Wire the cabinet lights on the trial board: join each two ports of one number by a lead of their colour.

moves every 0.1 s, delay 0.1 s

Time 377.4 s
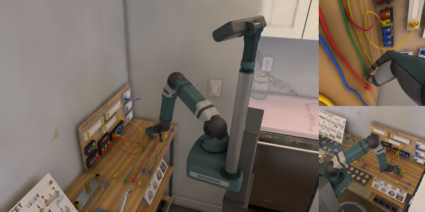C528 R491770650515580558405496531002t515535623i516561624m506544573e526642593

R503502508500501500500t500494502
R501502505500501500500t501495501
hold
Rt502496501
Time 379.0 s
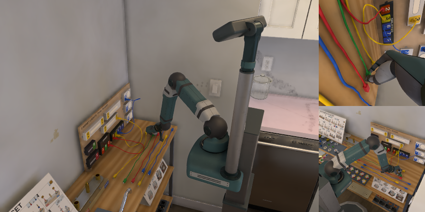C528 R492770653516580558405496532003t513534625i516559626m507544574e527643594

Rt504520492i503482492
Rt503518494m500500497
Ri503483493m500500497
Rm500500497
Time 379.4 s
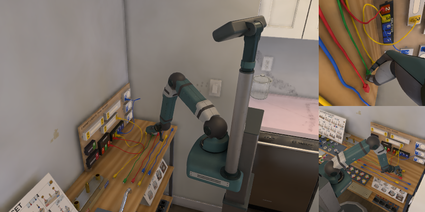C528 R492770653516580558405496532000t513536624i516558625m507544570e527643594

R500497499m500500497
R500487499
R499476495500498498500t503515495i503485495m500500497
R497469486501494495500t502509497i501491497m500500497
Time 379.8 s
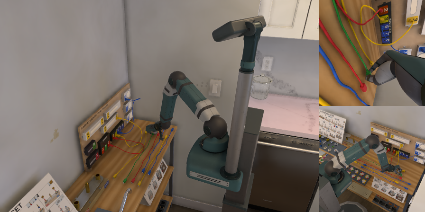C528 R492765652516580558405497531000t513536624i516558625m507544567e528638591

R491469475502489492500t502507498i501492498m500500497
R485475465503484489500t502509497i501491497m500500497
R480483461504480487500t503511497i502489497
R477489461504479487500t502513496i502487495m500501498
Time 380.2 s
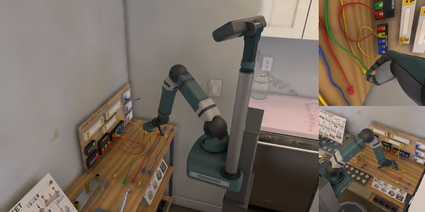C528 R486754639514575565401511509001t514536624i516559625m507544563e526626581

R475493462504478487500t502515495i502486494
R474495464505478487500t503517494i503484494
R473496466505478488500t503515495i502487495
R473498466505477488500t503513496i502488496
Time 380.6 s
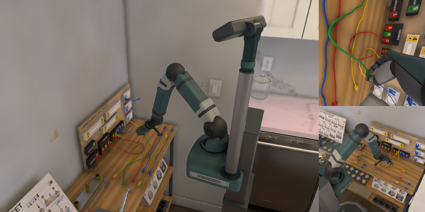C528 R476751626507568573406528482001t513536624i517558625m507545562e523623574

R472500467506477488500t503514495i502486495
R471500468506477489500t503516494i502485494
R471501469506477489500t503518493i502483493
R470503469506477489500t503518494i503483493
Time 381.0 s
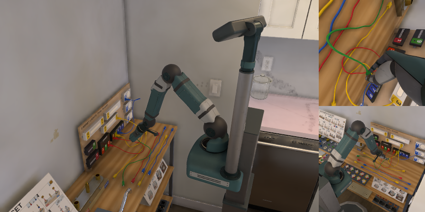C528 R461751611490561579426549453001t513536624i516558625m507545562e516622565

R468505470506477490500
R466508470506477490500
R465513473506478491500
R462519478506479492500
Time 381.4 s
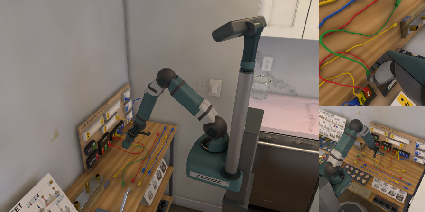C528 R448753601474557578451562439001t513536624i516558625m507545562e511625560

R462522487505483493500
R463520498504488495500
R469513505502493497500
R477506505
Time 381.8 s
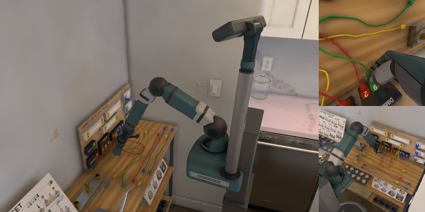C528 R432762598463555575472570434001t513536624i516558625m507545562e502636558

R486502503500499500500
Rt503515495i502486495
Rt503509497i501491497
Rt503508498i501493498
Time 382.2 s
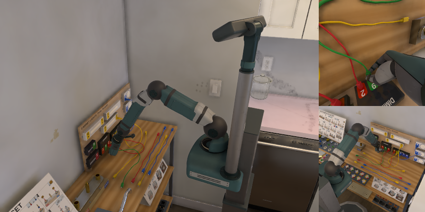C528 R427763599462555574473570434001t513536624i516558625m507545562e499641559

hold
R500500500
hold
hold
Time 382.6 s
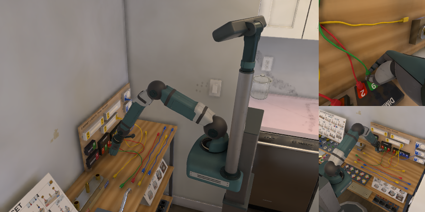C528 R427763599462555574473570434002t514535624i516559625m507545562e499641559

R496500502
R493501503
R493501503
R494500502
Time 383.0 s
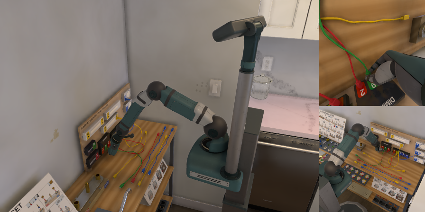C528 R425763600462555574473570434002t514535625i516559625m507545562e499642559

R495499501
R496500501
R496500502
R495499502
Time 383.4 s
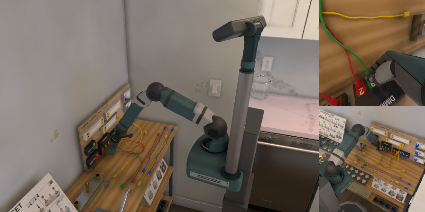C528 R423763601462555574473570434002t515535625i516559625m507545562e498643559

R495499503t500510497i501490497
R495499503t499508497i501492497
hold
R498499501t500510497i501490497
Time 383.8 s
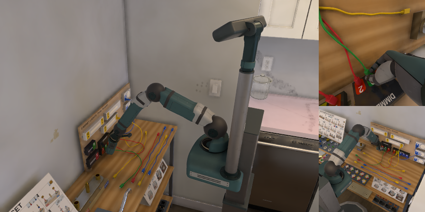C528 R421763602462555574473570434001t515536624i516559625m507545562e498644559

Rt500512496i501488496
Rt500513496i502486495
Rt501515495i503484494
Rt501517494i503483493
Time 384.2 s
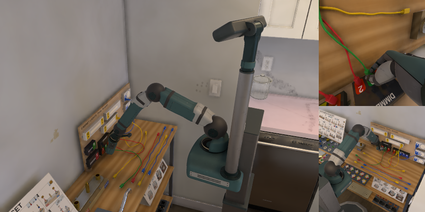C528 R421763602462555574473570434001t515536624i516559625m507545562e498644559

Ri503482493
hold
Rt501521492i503479491
R498499501t502527488i504474487
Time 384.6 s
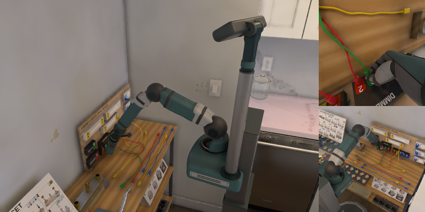C528 R421763602462555574473570434001t515536624i517558625m507545562e498644559

R496499501t503528488i504473487
R494499501
R493498502i505473487
R492498504
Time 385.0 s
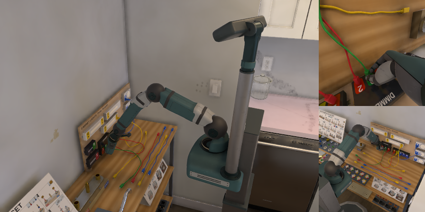C528 R420763602462555574473570434000t514536624i516557625m507545562e497645559

R490498505t503528487
R492498504
R494498503
R497499502
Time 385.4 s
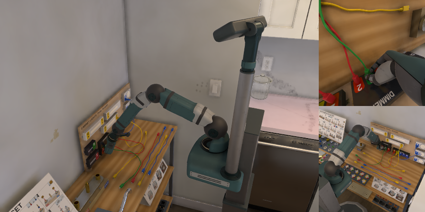C528 R419762602462556574474570434000t516537624i516558625m507545562e497645559

R500499500
hold
hold
hold
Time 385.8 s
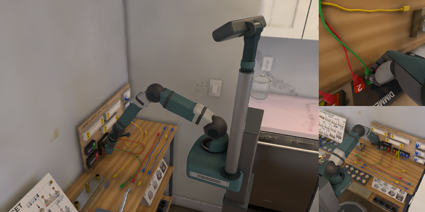C528 R420762602462555574473570434000t514537624i516558625m507545562e497645559

R499500501t501514495i503485494
R500500500t501500500i500499500
Rt500498500i499502500
R501499499t500496500i499504500
R505496495t500491500i499509500m500500502
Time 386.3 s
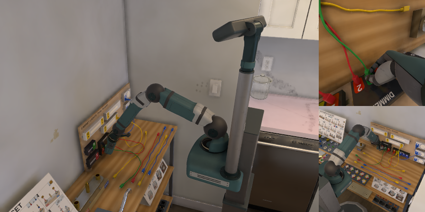C528 R420762602462555574473570434004t515534624i516561626m507545562e497645559

R509492489t500491500i499509500m500497504
R514489482498502502500i500504500m500499505
R517487477495507503500t500498500m500499507
R517488474491514505500m499500506
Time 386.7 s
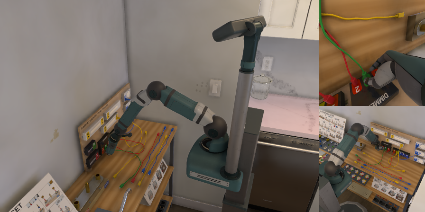C528 R423759597462555574471569434015t514526624i515569626m507543566e499640557

R515490473488519507500t501500500m499500505
R514491475486521508500
R513493476485522508500m500500502
R512494477485522508500
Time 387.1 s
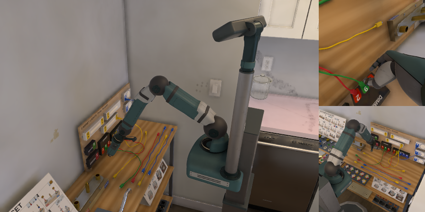C528 R430755586474564572448554434015t515526624i515568626m506543573e502631552

R511495478485522508500
R510495479485521508500
R510496481484521508500
R510496482484521507500
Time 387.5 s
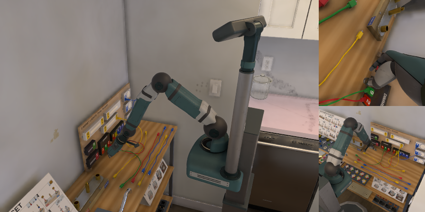C528 R435753576487577563422532445015t515526624i515568626m506543574e505626548

R511497481483521507500
R510497481483521508500
R510497483483521508500
R510497483483521507500
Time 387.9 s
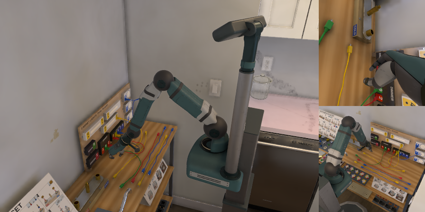C528 R440752567494589545406510468015t515526624i515568626m506543574e507622546

R510497483482520507500
R511498483482520508500
R511498483482520508500
R511499482481519507500
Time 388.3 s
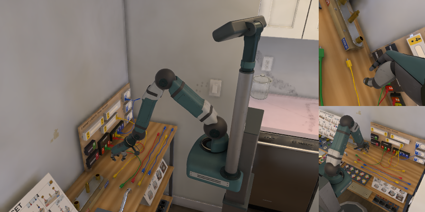C528 R444751559493597522400494498015t515526624i515568626m506543574e509619544

R511500482481519507500
R512501481481518507500
R512501480480518507500
R513503479479518507500
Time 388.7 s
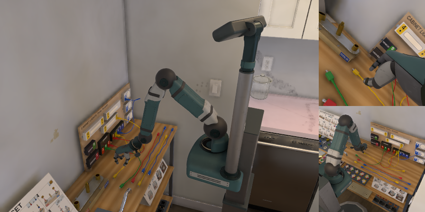C528 R449751550485599497405486529015t515526624i515568626m506543574e509619542

R513505479479517507500
R512508477479515507500
R511512476479514506500
R508517479481513505500
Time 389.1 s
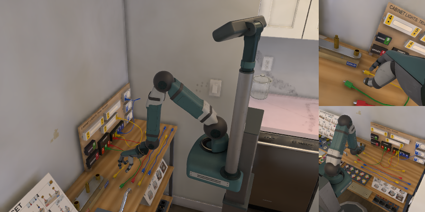C528 R453753540470591473418489555015t515526624i515568626m506543574e506622539

R505520484484511504500
R502520489489507503500
R500517493494503502500
R499510497
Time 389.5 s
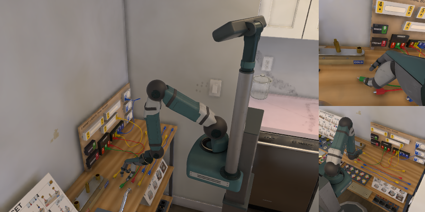C528 R455760532459581458428499569015t515526624i515568626m506543574e498632536

hold
hold
hold
hold
R496505498t500502500i500496499
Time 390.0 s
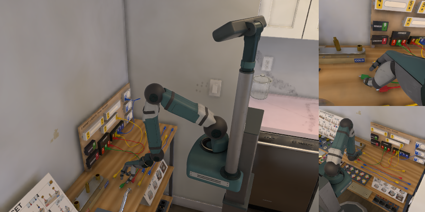C528 R455763531457580457428499570015t515526624i515568626m506543574e496635536

R492511496500499500500t501511498i501488497m500501499
R492514495t500504499i500495499m500501500
R495513497500499500500t501512497i502489497m500500498
R498511498t499496502i499505502m500500501
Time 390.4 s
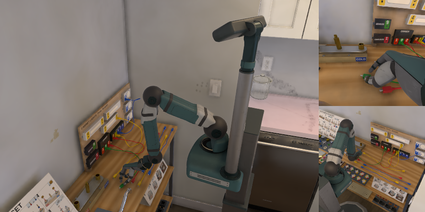C528 R452767530458580456427499569005t516532623i516560624m506544573e494640535

R500508500t499494502
R500505500t499493502i498508502m500500502
Ri499503500
Rt499496500
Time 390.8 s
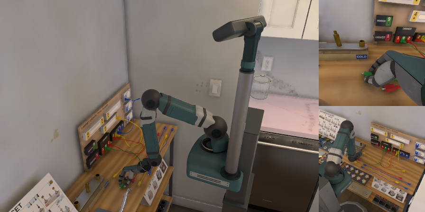C528 R452770529458580456427499569009t516530624i515565625m506543574e493642535

hold
Rt498503500i500496500
Rt499503500
Rt499504500i500496500
Rt499504500i501495500
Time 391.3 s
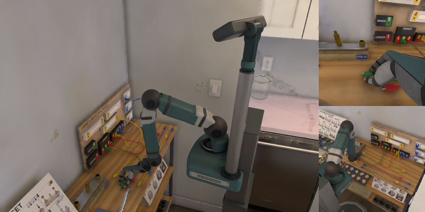C528 R452770529458580456427499569006t516531624i515562625m506543574e493642535

Rt499504500
Rt499504500i501495500
Rt499501500i500499500
Rt499507498i501493498m500500499
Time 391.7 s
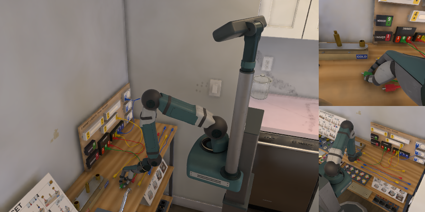C528 R452770529458580456427499569003t517533625i516559626m506543574e493642535

Rt500514495i502486494m500500497
Rt500518493i503482492
R500499501i503484493m500500497
R500491501t500518494i503484494m500500497
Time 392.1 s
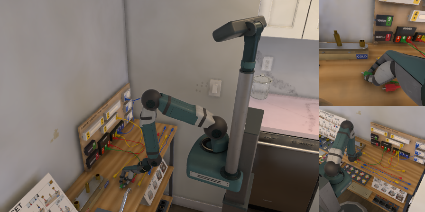C528 R452770529458580456427499568001t517535624i517557625m506544571e493642535

R499481502499501500500t500515495i502486495m500500497
R497473507496505498500t500509497i500491497m500500497
R495469512492510496500t500507498i500492498m500500497
R491470519488515495500m500500497
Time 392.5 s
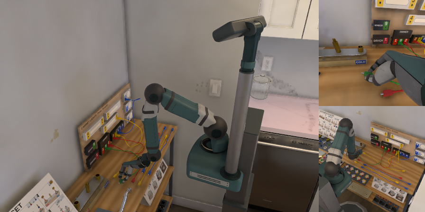C528 R451761531457578455431504572001t516535624i516558625m506544568e497635535

R488473524485519494500m500500497
R486477526484521494500i501492497m500500497
R486482527484521494500t501510497i502491496
R485485527484521494500t501512497i502489496m500501498
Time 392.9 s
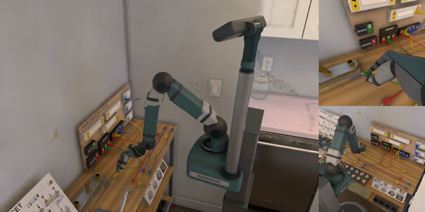C528 R446750541450571451454527585002t516534624i516557625m507544564e506622539

R485486527485522494500t501514495i502487495
R484487528485522494500t501515495i502486495
R483487527485522494500t502517494i503484494
R482487528486523495500i503483493
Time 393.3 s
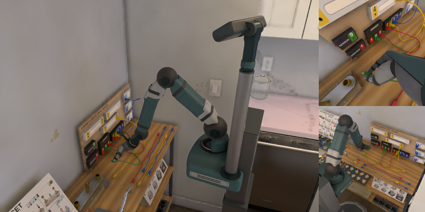C528 R437743554438563454490552585001t516535624i516558625m507545563e512617543

R481488528487522495500
R478489528487522495500
R474490528488522495500
R472494524491517496500
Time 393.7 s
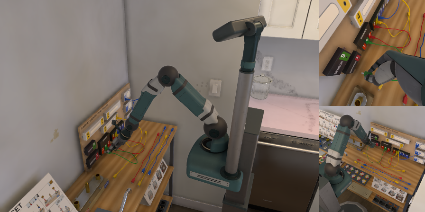C528 R428738566428560464521568571001t517535624i516557625m507545563e512618547

R472498519494512497500
R476501513497507498500
R482501508
R491500504
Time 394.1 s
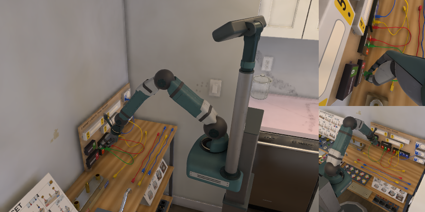C528 R417738572426560469531571563001t517535624i516557625m507545563e507623549

Rt501512496i502488496
R500500500500500501500t500507498i501493498
R500500500
hold
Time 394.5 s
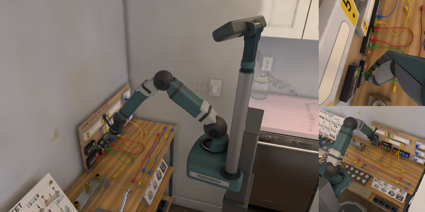C528 R417738573426559469530571563002t516535624i516558625m507545563e507624549

hold
R499500501
R496501501
R495501502
R495500502
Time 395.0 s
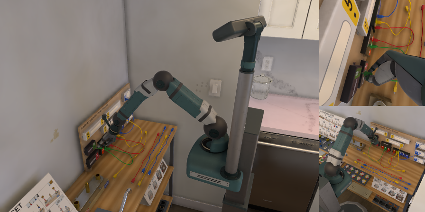C528 R416738573426559469530571563002t516535624i516558625m507545563e507624549

R496500501
R496500501
R496500501
R495499501
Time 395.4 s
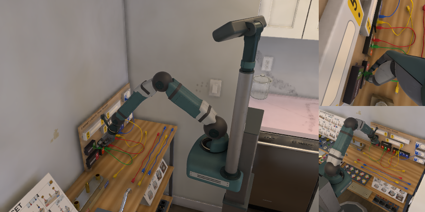C528 R414738574426560469530571563002t516535624i516558625m507545563e505626550

R494498501
R494498501t503509497i502490496
Rt503508498i502491497
Rt503510497i502489496
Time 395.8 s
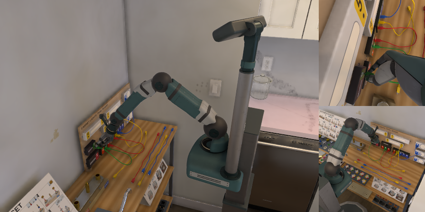C528 R412738574426560469531571563001t516535624i516558625m507545563e505626550

R498500500t502511497i502487496
Rt502513496i502485495
Rt502515495i502484494
Rt503517494i503482493
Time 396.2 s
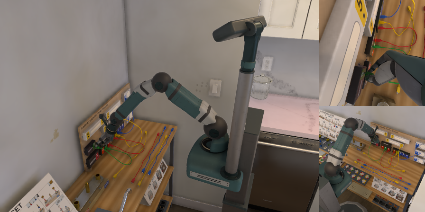C528 R412738574426560469531571563001t516535624i516558625m507545563e505626550

hold
hold
R497500501t504524490i505475488
R496500502t504527488i505473486
R494500502i506472486
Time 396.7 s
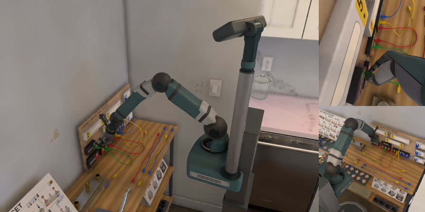C528 R412738574426560469531571563000t516536624i516557625m507545563e505626550

R492499501t505527488
R491499501
R490499501
hold
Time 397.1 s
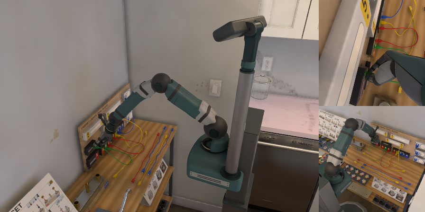C528 R410738575426560469531571563000t514537623i516558625m507545563e504628550

hold
R497500500
R500501500
R500501500
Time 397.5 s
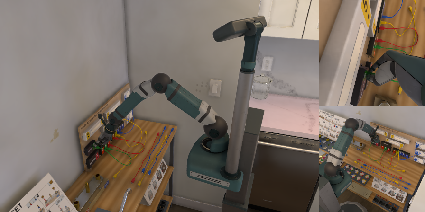C528 R410738575426560469531571563000t514537623i516558625m507545563e504628550

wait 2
R500500500t504514495i503485494
Rt499500500i500499500
R500500500t500498500i500502500
R502499500t500496500i499504500
R508495502t500491500i499508499m500500502
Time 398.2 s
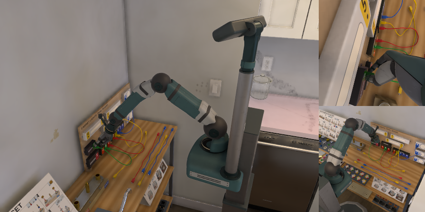C528 R410738575426559469530571563003t514535624i516560626m507545563e504627550

R516491504500501500500t500491500i499508499m500497504
R528487505502499500500t501494501i500505500m500500505
R538488506505495501500m500500504
R544499506508490502500m500502505
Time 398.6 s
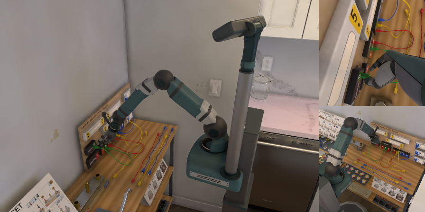C528 R419733576426560469529570565015t515526624i515569625m507544567e512619550

R545513504512486503500i500499500m500500506
R537526497514482503500
R528532488515479503500
R524527480515478502500
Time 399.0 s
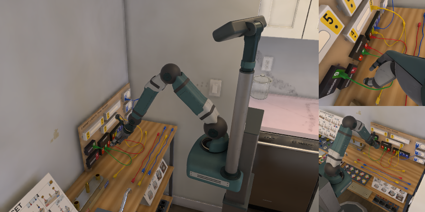C528 R437740575431563464509557582016t515525625i515568625m507544573e514618552

R526520474515478502500
R528513472516478502500
R529510471516478502500m500500501
R529509470516478503500
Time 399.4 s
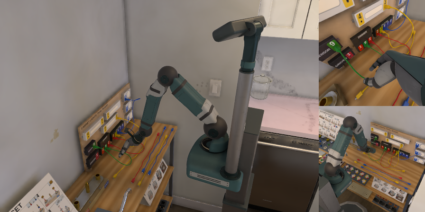C528 R447748566441570459483539591016t515525625i515568625m507544574e512619551

R530509468516478503500
R530510467516478503500
R529511467515479503500
R526514469513482502500
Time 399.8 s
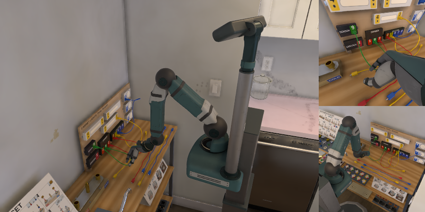C528 R462753551453579461449512585015t515525625i515568625m507544574e507623546

R521517473511485502500
R511519482507490502500
R503519489503494501500
R500512494
